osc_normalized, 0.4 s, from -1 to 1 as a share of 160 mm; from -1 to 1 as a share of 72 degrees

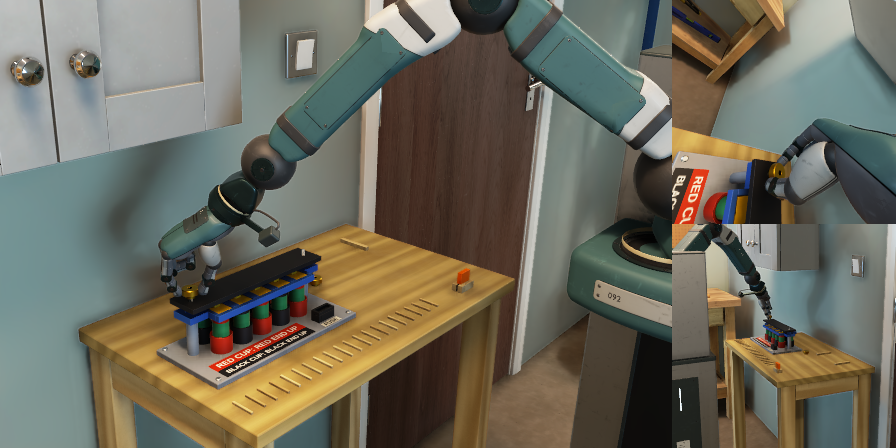R 412 -558 122, -17 -24 -95, 81 -59 0, 11, tips 16 28 124, 16 64 125, 6 45 62. Base. Camera 1068 294 628, -71 -61 -35, -66 75 2

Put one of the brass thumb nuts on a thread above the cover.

[-0.008, -0.001, -0.011, 0.098, -0.088, -0.173, 1.00, 0.000, 0.000, 0.000, 0.000, 0.000, 0.000, 0.000, 0.000, 0.000, 0.000, 0.000, 0.000]
